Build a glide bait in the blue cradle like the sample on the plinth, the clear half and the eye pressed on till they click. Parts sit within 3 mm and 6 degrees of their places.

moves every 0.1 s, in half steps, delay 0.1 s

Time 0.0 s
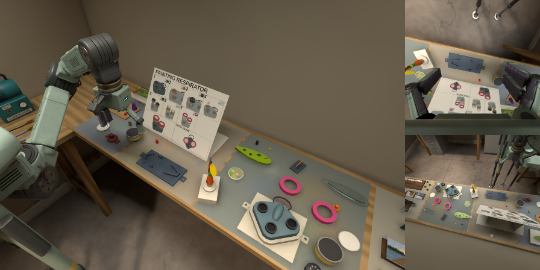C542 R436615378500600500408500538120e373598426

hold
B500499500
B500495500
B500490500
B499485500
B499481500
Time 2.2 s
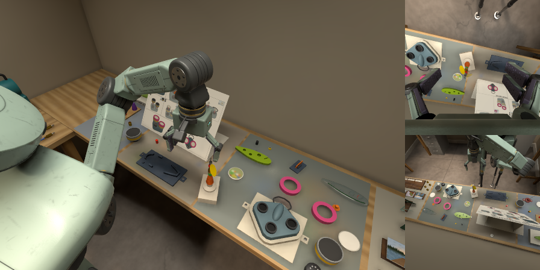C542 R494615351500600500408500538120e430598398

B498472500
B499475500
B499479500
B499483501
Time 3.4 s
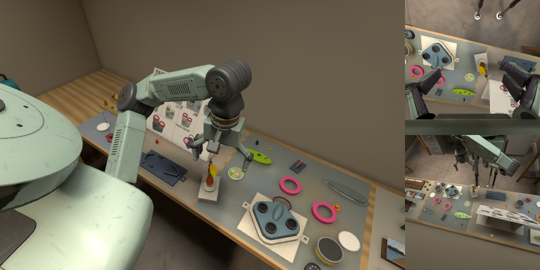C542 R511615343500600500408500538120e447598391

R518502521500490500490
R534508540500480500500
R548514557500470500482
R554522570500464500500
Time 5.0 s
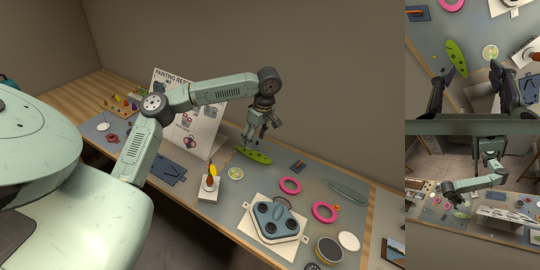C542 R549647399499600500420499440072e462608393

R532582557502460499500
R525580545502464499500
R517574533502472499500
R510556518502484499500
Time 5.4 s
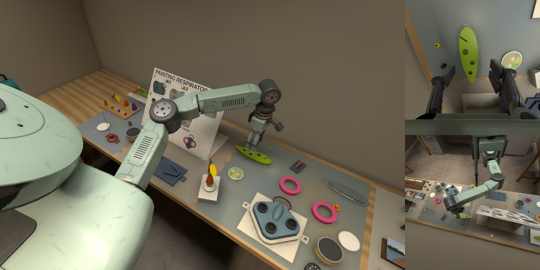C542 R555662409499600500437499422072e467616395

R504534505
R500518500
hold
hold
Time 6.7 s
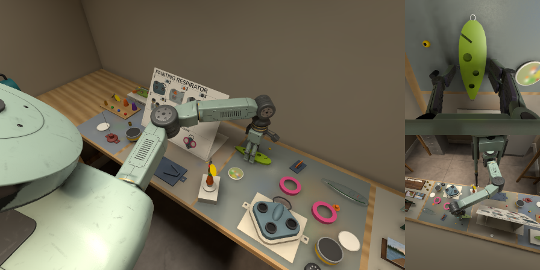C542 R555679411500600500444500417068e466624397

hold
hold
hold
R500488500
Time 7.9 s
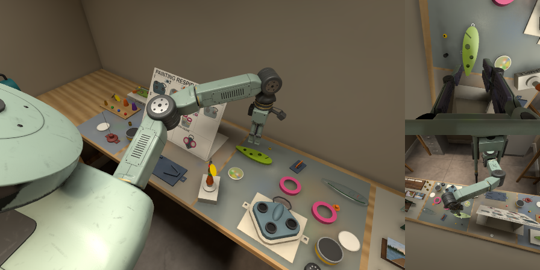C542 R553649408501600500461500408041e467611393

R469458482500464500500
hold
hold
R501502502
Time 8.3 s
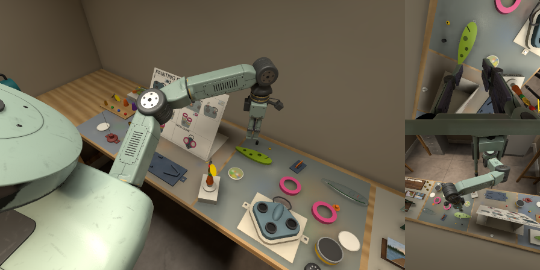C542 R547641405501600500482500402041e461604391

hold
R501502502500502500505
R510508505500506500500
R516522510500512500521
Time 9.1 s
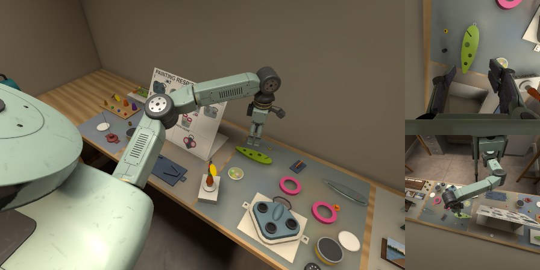C542 R553652409501600500464500407072e465610393

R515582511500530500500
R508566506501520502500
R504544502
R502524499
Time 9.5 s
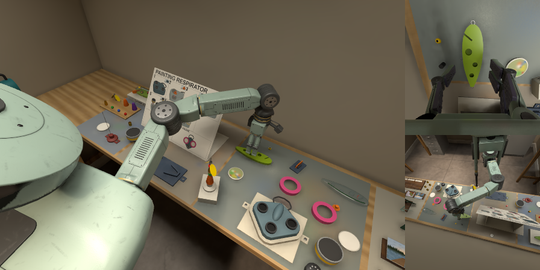C542 R556668411499600500447500415072e468619395

hold
R498502501
hold
hold
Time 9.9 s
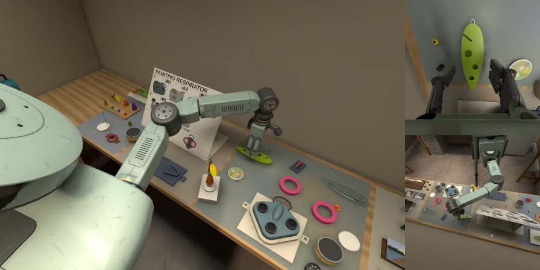C542 R556671411500600500447500415072e467620396

R500510500499500498500
R500520500
R500530500
R500532500
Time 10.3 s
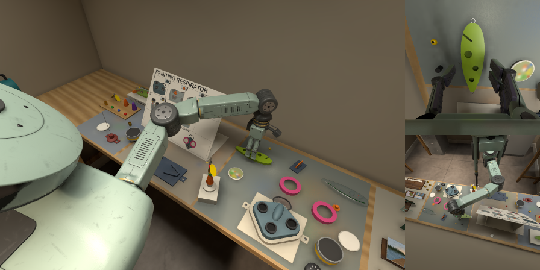C542 R556674411500600500447500415072e467622396

R500530500
R500524500502500499469
R500514500
R500504500500500500500
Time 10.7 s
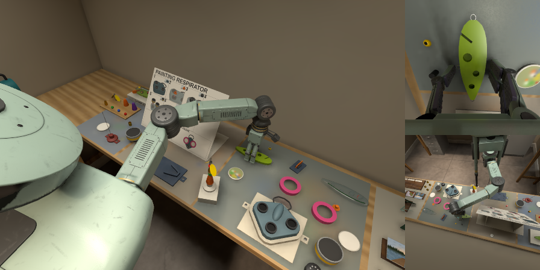C542 R556680411501600500447501415070e466624397

hold
hold
hold
R500488500
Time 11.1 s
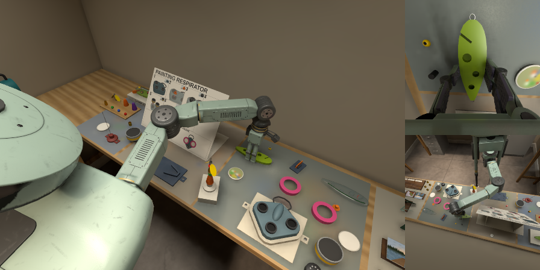C542 R556680411500600500447500415051e466625397

R500470500
R500442500
R500420500
R499404496500494500500
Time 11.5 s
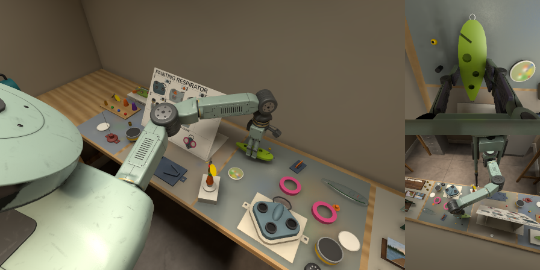C542 R556671411501600500447500415050e467622397

R494398492500486500500
R481402484500466500500
R468410475500446500500
R454420471500440500500
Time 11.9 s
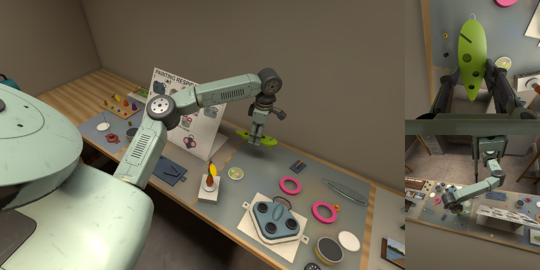C542 R553649409501600500464501407050e467611393

R443426470498438501500
R430436470498438501500
R421446472498438501500e429474500
R416454474498436501500e426486502
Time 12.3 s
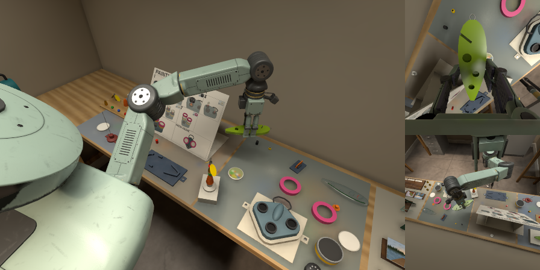C542 R540634402501600501510501400050e455600390

R410462477498436501500e420496505
R407472476498438501500e417494497
R404480479498438501500
R402486480497438500500e407494486
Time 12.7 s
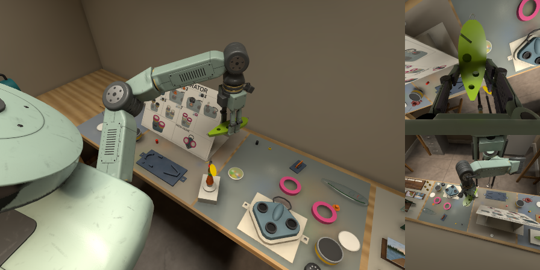C542 R520626397501600501555501416050e437597391

R401492482497436500500e409508491
R398502484497436503500e405506481
R400508487497438503500
R400516487498438501500
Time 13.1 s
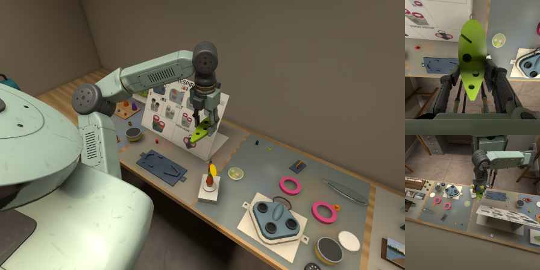C542 R498625393501600501587500451050e416597387

R403522490498438501500
R404532495498436501500
R410540495500438500500
R412552498500438500500e417534457
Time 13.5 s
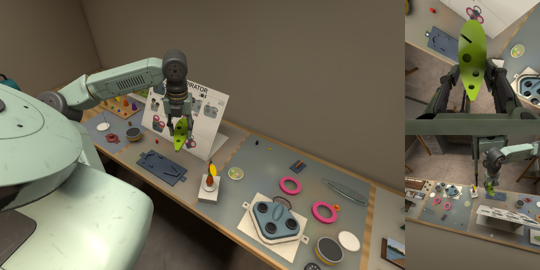C542 R477631391500600501600500497050e395596376

R420560502497438500500e427550470
R433572507497438500500e438538464
R444582511498438501500e448522457
R458588515501438502500e462520467
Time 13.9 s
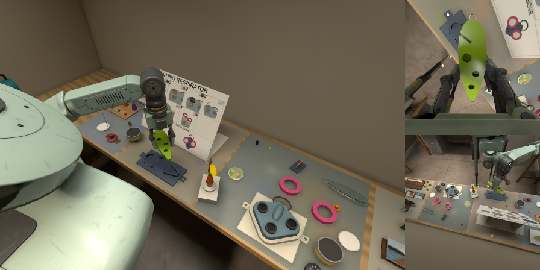C542 R461646392500600500590500543050e378604367

R473590518501438502500e472542495
R487590519500444500500e484542509
R497584515500454500500e492526509
R499558508503474500500
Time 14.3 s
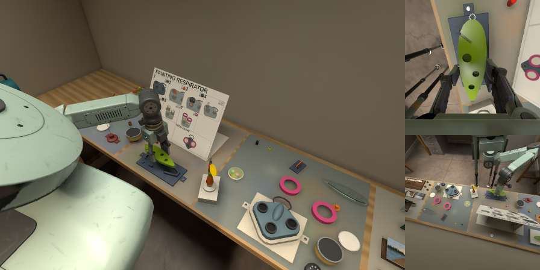C542 R456666396500600499563501577050e371612364

R500536503
R500516500
hold
R500500500
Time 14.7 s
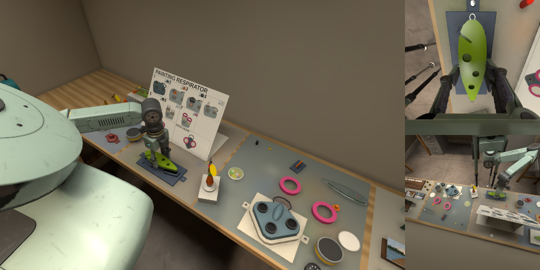C542 R456672396500600501557500582050e371614365

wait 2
R501508502
R501516502
R501518502
R500516500
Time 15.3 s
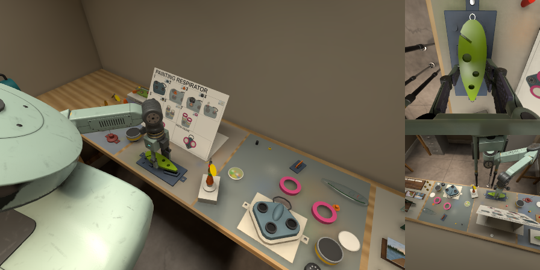C542 R456674396500600501557500582050e371614365

R502514499
R500512500
hold
hold
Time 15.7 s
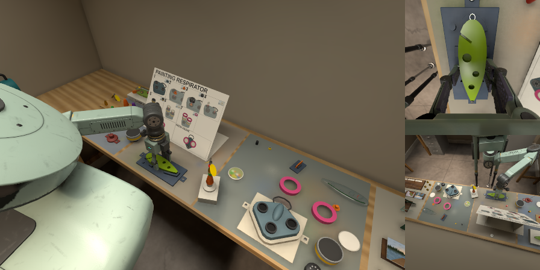C542 R456678396500600501558500582050e371615366

R500500500
hold
R500500500500500500515
hold
hold
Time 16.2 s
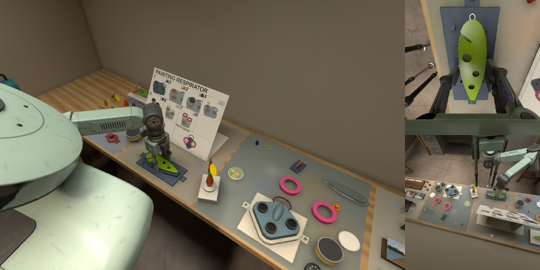C542 R456678396500600501557500582054e371616366

hold
hold
hold
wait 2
R500488500
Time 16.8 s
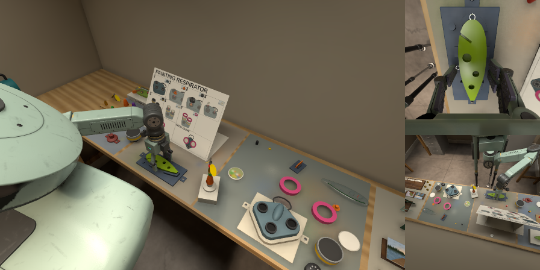C542 R456678396500600501557500582065e371616366

R498472501500500500495
R492450509
R484434521500500500489
R469432544500502500500
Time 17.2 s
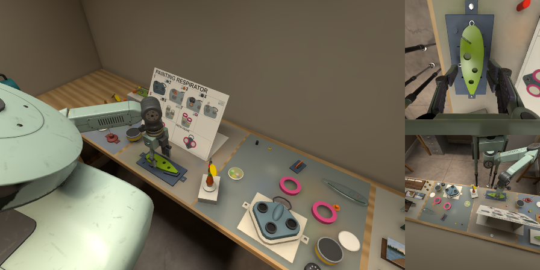C542 R455670398500600501557499582058e371613364

R455442561500502500493
R445456575e496508498
R441470579498502501489
R441480582
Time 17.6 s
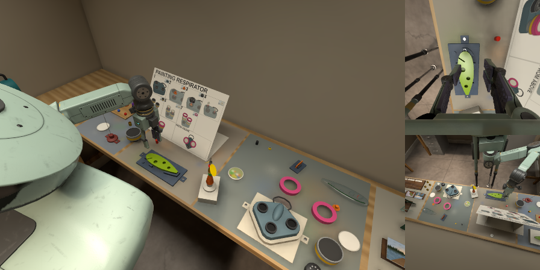C542 R445658412500600501558499581047e370612362

R438484584500500500489
R438490584
R436494585501502502494
R437498587
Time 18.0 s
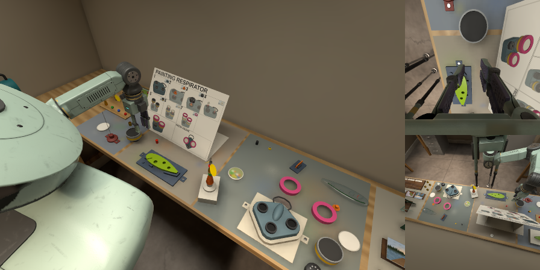C542 R431655430501600499559500581032e371614365

R439504586
R439510586501502502500
R438514584
R438522584
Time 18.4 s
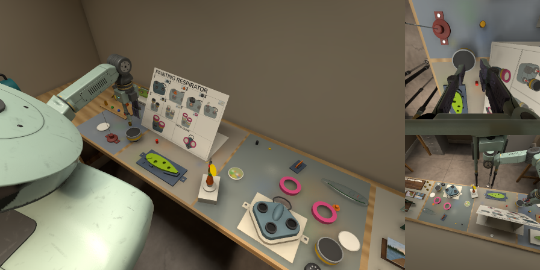C542 R419655446501600499560501580031e375616371

R442532580503502500500
R455548564
R471560543
R485552523
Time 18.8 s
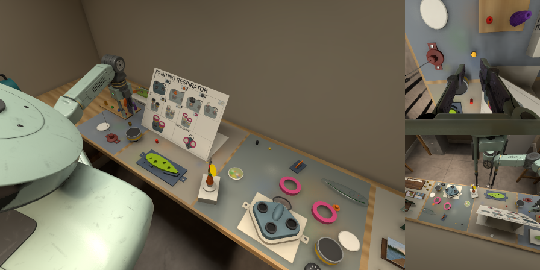C542 R406663464501600499561500579031e381620379

R498534507
R500516500
R500506500
hold
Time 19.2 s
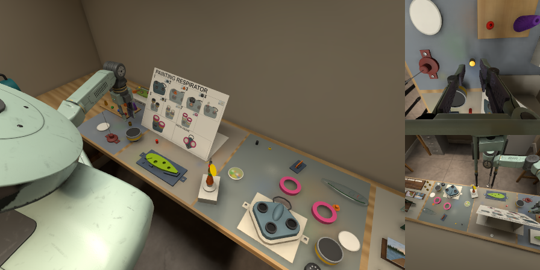C542 R405670465501600500561500579031e381624380

hold
R500508500
R498518501501500502500
R498526501
R500528500
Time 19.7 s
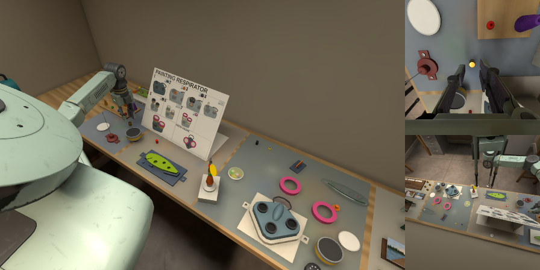C542 R405672466500600500561500579031e380625380

R500526500
R500518500500500500478
R499512498
hold
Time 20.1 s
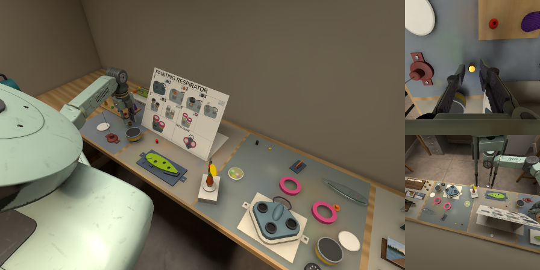C542 R405677466500600500561500579031e379628380

R498502501
hold
hold
hold
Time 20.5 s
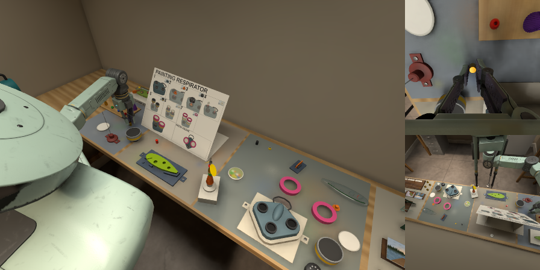C542 R405678466500600500561500579014e379628380

R502486499500500500494
R503470497
R508444488
R516428473
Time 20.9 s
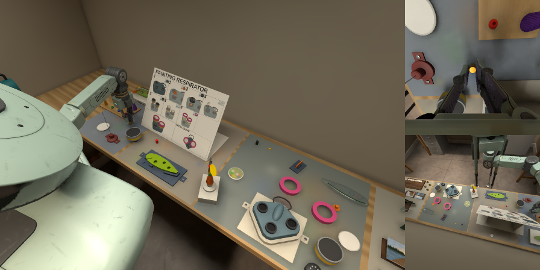C542 R405675465500600500561500579014e380626379

R533428449
R549442427e475472464
R557458415e472482464
R559468411
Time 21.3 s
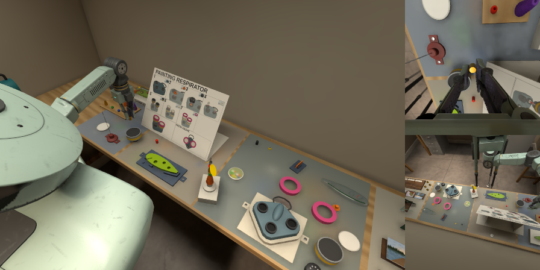C542 R410662457499600501561499579014e376619374

R559478408
R560486407
R562492406
R562498406
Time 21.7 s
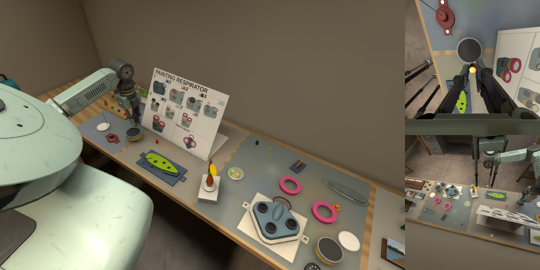C542 R425655435499600501561499579014e371615365

R562504406
R562510406
R562518409
R558528414
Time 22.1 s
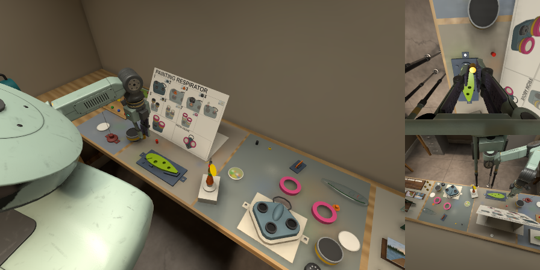C542 R438656415499600501561500579014e368612360

R549546427e496512501
R534560448
R519554473
R508538491
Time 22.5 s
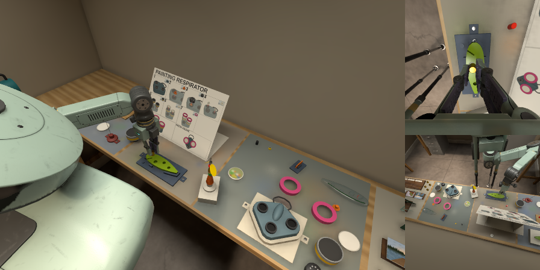C542 R448665399499600501561500579014e367613359

R502518499
hold
hold
R498504501
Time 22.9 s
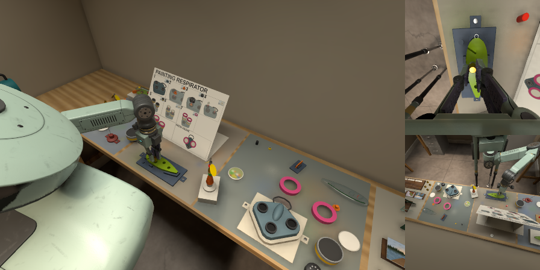C542 R449670398500600500561500579014e367615360

R498508501502500499500
R498512501
R500514500
R500514500
